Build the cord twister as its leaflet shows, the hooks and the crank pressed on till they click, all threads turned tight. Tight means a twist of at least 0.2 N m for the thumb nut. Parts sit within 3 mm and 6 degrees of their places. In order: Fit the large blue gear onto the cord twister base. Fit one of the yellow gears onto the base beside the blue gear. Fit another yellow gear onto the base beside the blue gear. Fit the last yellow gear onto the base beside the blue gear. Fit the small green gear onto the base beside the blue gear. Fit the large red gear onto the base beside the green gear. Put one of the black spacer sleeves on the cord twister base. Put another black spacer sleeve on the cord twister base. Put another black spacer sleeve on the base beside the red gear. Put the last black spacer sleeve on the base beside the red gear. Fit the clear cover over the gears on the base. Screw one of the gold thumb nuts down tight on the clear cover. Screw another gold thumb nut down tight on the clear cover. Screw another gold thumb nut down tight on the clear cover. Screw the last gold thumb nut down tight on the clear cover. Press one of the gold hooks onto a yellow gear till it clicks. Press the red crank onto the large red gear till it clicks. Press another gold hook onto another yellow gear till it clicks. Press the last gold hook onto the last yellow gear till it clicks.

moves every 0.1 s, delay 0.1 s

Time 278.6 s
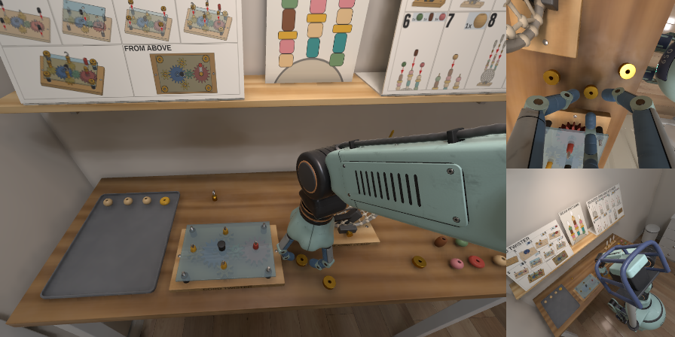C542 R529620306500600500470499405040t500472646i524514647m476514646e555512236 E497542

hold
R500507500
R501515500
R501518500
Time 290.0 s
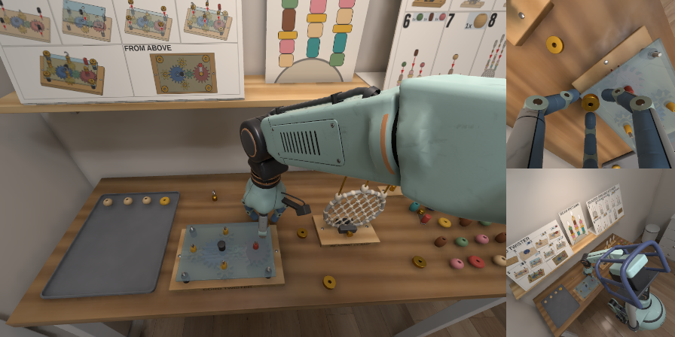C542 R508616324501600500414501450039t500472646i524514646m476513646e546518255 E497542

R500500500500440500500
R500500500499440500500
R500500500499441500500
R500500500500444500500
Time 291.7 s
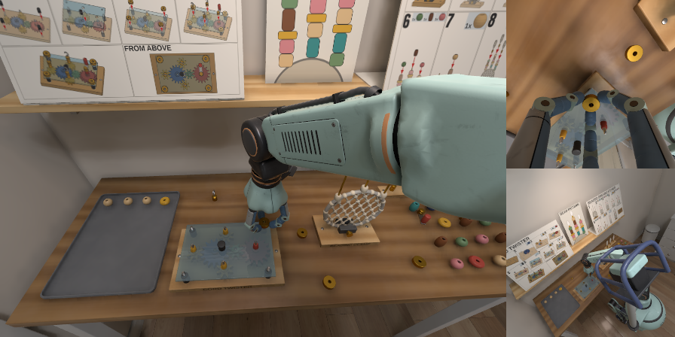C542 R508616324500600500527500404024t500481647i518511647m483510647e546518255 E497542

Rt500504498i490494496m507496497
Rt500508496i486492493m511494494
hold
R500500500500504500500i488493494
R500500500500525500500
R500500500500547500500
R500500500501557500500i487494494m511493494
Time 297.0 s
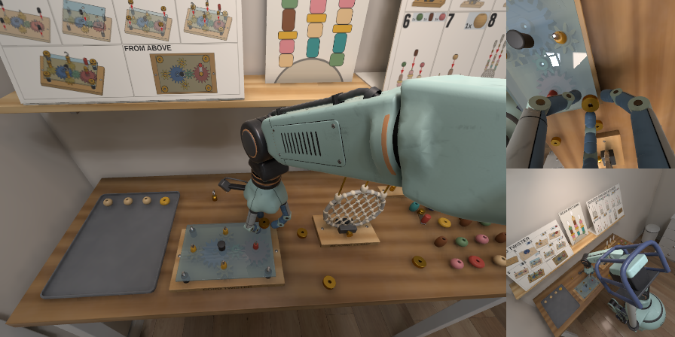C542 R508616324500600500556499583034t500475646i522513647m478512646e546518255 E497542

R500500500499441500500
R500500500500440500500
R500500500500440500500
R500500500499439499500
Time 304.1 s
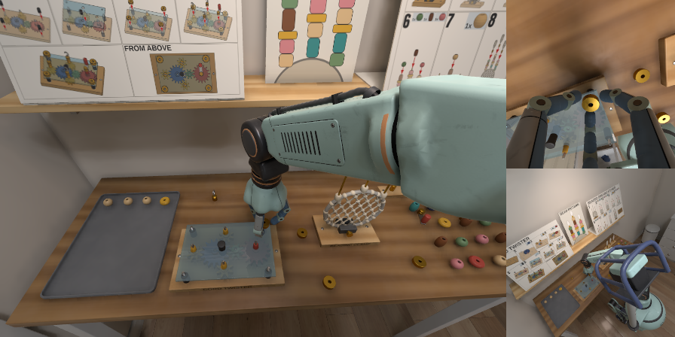C542 R508616324500600500567500426033t500476646i521512647m478512647e546518255 E497542

R500500500500447500500m500501500
R500500500500440500500
R500500500500441500500
R500500500500440500500
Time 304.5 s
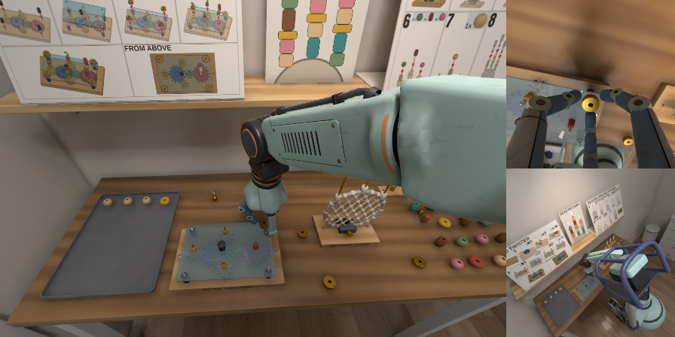C542 R508616324500600500599500486034t500475646i522512647m478513647e546518255 E497542

R500500500499440500500
R500500500499441499500
R500501500500440500500
R500500500500441500500
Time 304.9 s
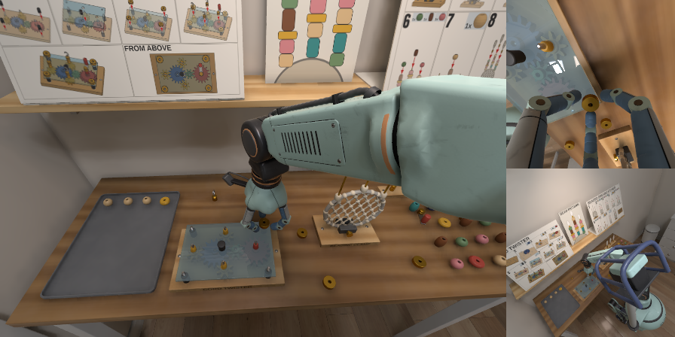C542 R508616324500600500564500577034t500475646i522512647m478513647e546518255 E497542

R500500500500442500500
R500500500499440499500
R500500500499439499500
R500500500500439500500
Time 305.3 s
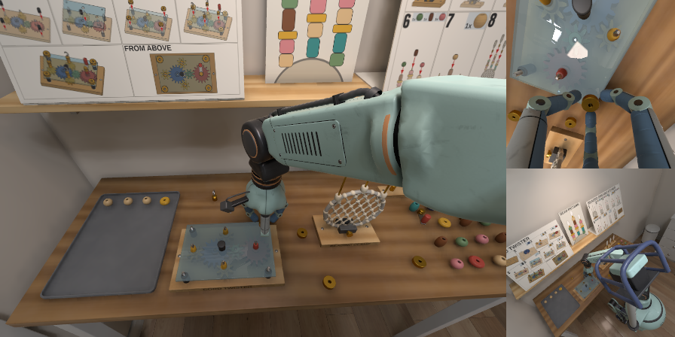C542 R508616324500600500493500600034t500475646i522512647m478513647e546518255 E497542

R500500500500440500500
R500500500500440500500
R500500500499440499500
R500500500499442499500
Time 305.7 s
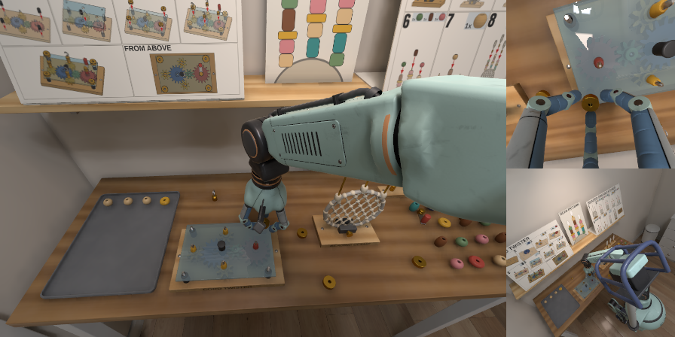C542 R508616324500600500416500555034t500475646i522512647m478513647e546518255 E497542

R500500500500440500500
R500500500500441500500
R500500500500440500500
R500500500500440499500
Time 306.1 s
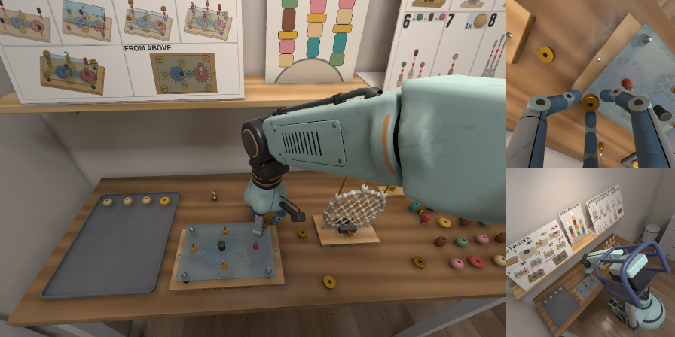C542 R508616324500600500405500470034t500475646i522512647m478513647e546518255 E497542

R500500500500440499500
R500500500500441500500
R500500500499440500500
R500500500500441499500
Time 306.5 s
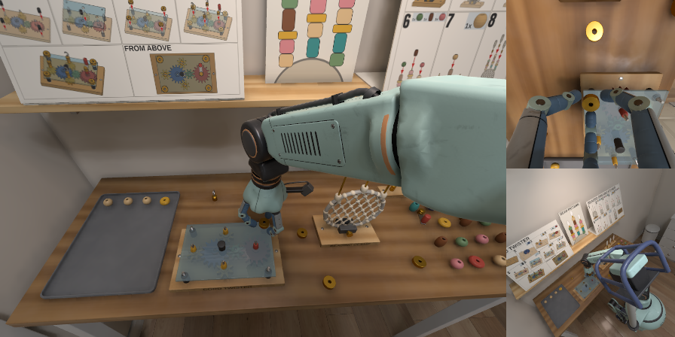C542 R508616324500600500464500407034t500475646i522513647m478513647e546518255 E497542

R500500500500455500500
R500500500500477500500
R500500500
hold
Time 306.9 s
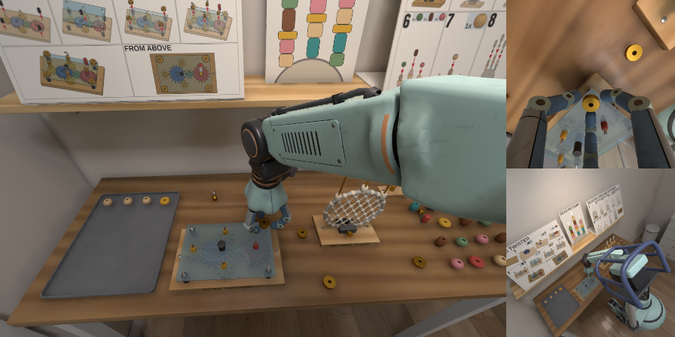C542 R508616324500600500527500404034t500475646i522512647m478513647e546518255 E497542

hold
Rt500504500i496498500m504497500
hold
Rt500504500i496498500m504497500
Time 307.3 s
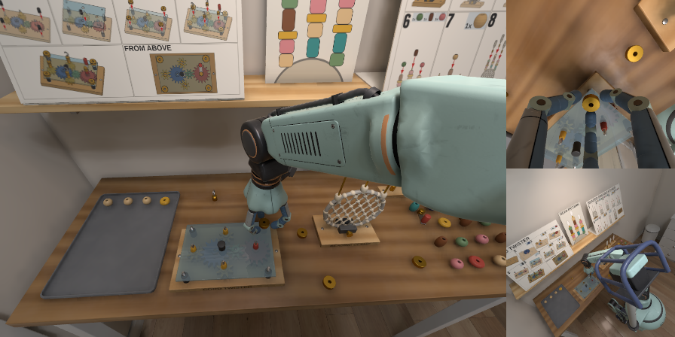C542 R508616324500600500528500404028t500478646i520511647m481511647e546518255 E497542

Rt500504501i496497500m505497500
Rt500504501i496497500m505498500
Rt500499500i499499500m501500500
Rt500504497i493496496m507496496
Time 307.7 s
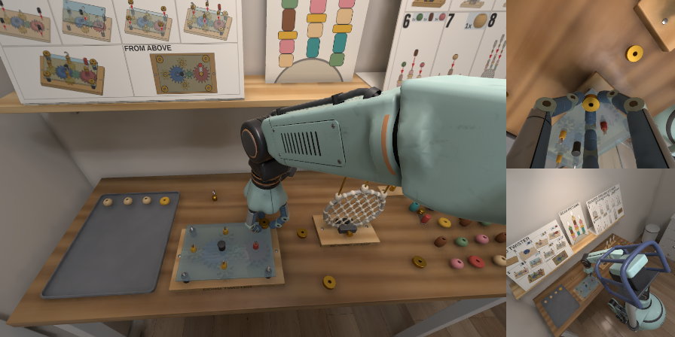C542 R508616324500600500527500404023t500480647i517510647m483510647e546518255 E497542

Rt500510495i487493493m513492493
Rt500513494i483491490m517490490
Ri484491491
R500499500500513500500
R500499500500537500500
R500499500500554500500
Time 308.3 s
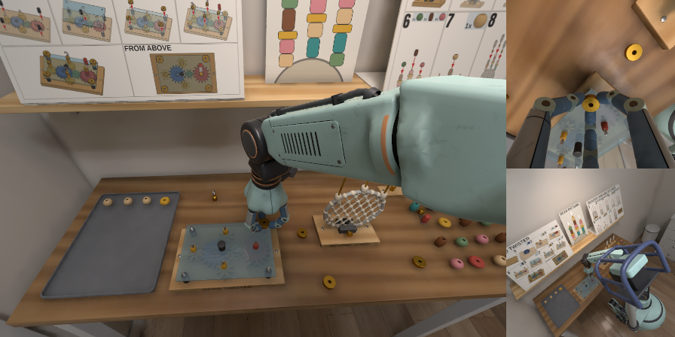C542 R508616324500600500513500401021t500482646i517509646m484509646e546518255 E497542

R500499500500560501500
R500500500501560501500
R500499500500560500500
R500499500500560500500
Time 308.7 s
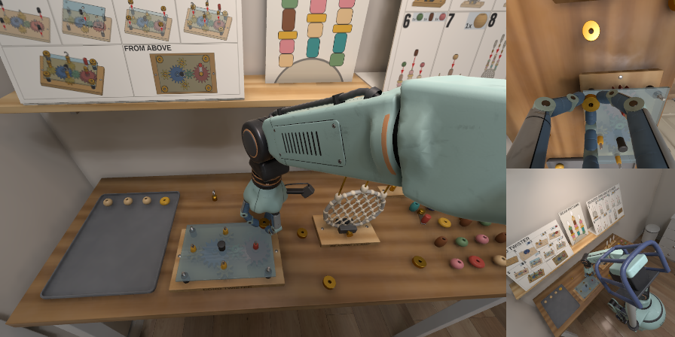C542 R508617324500600500440500420021t500482646i517509646m485509646e546518255 E497542

R500500500500560500500
R500499500500559500500
R500499500500560500500
R500500500501559500500
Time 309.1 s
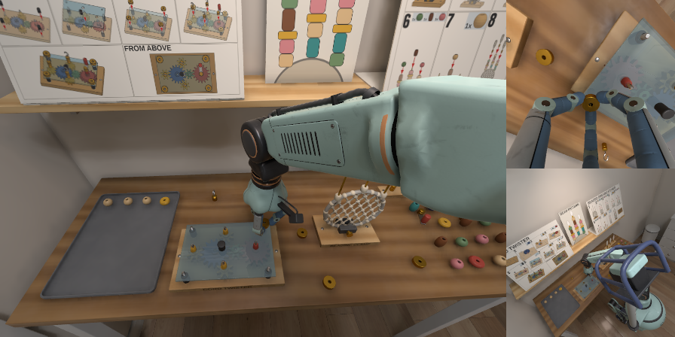C542 R508617324500600500400500497021t500482646i517509646m485509646e546518255 E497542

R500499500501559501500i483493492m514490492
R499499500500561501500
R499500500500559500500
R500500500500559500500
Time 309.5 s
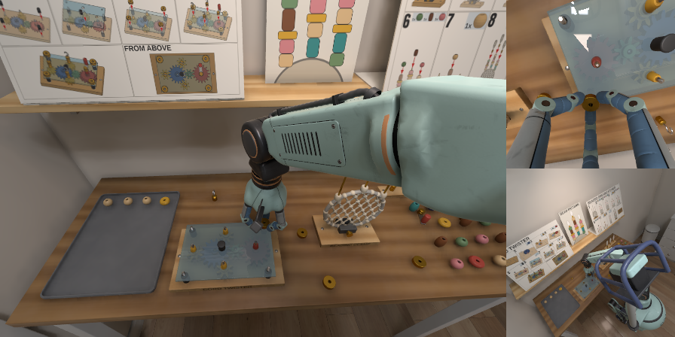C542 R508617324500600500436500577021t500481646i516509646m484509646e546518255 E497542

R500499500501560501500
R500499500501560500500
R500500500500560500500
R499500500500560501500
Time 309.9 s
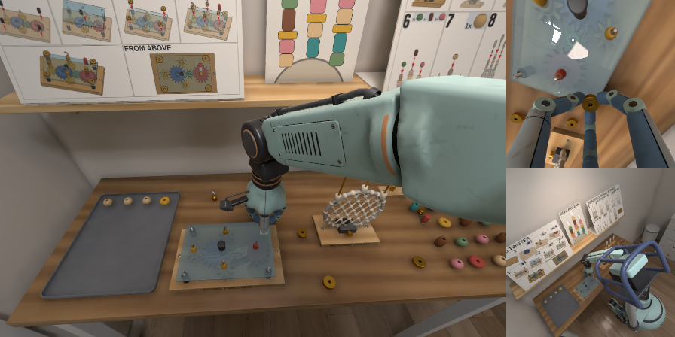C542 R508617324500600500530500595021t500481646i516509646m484508646e546519255 E497542

R500499500501560500500
R500499500501560500500i485492492m516491491
R500500500501560500500
R500500500500559501500
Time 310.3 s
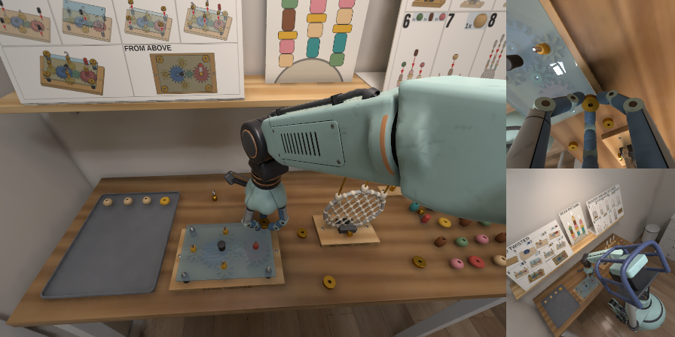C542 R508617324500600500589500546021t500482646i516509646m484508647e546518255 E497542

R499500500500560501500
R500500500500560500500
R500500500501560500500
R500500500501547500500
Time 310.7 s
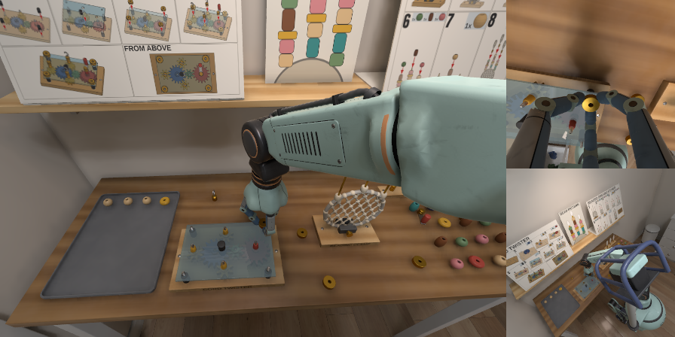C542 R508617324500600500592500460021t500482646i516509646m484509646e546518255 E497542

R500499500500523500500
hold
hold
hold
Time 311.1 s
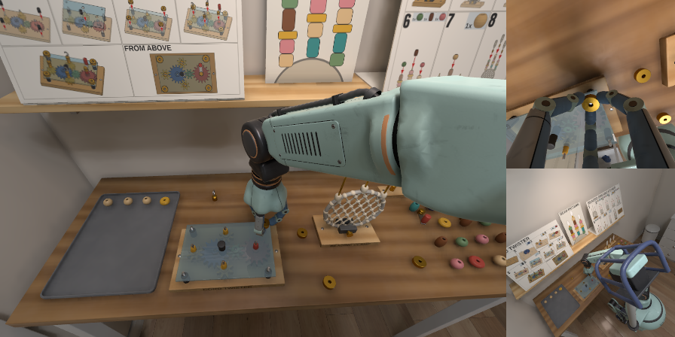C542 R508617324500600500567500426021t500482646i516509646m484509646e546518255 E497542

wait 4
Rt500506497i492496496m508495496
Rt500501500i499500500m501500500
Rt500498500i502501500m498501500
Rt500496500i503502500m497502500
Rt500496500i503502500m496502500
Rt500497500m497501500
Ri502501500m497501500
